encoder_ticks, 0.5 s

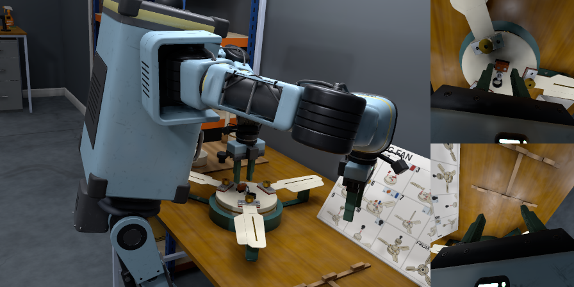R joints 103 73 -107 115 -96 77 -88, 381 -379 205, 0 0 -100, -76 -65 0, 74. L joints 91 14 -112 115 71 -73 27, 285 18 116, 0 0 -100, 98 18 0, 37. Torso joints 506. Base. Camera -259 -1112 668, 34 88 -34, 94 -34 6
3220,2875,835,3359,960,2922,1051,74,3086,2204,775,3362,2852,1218,2355,37,506,0,0,2048

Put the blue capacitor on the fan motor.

3220,2875,835,3359,960,2922,1051,74,3156,2411,755,3498,2869,1228,2286,37,506,0,0,2048
